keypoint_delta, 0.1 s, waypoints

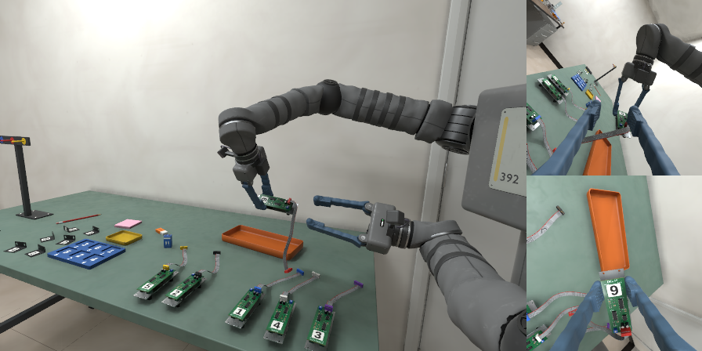R 7 205 749, 27 82 51, 40 -58 71, 33. L 131 193 593, -91 -9 41, 34 -72 61, 45. Camera 430, 0 18 98, 100 -2 0

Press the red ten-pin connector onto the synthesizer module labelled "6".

R510495600501500485476543442 L500501501500498498500498499
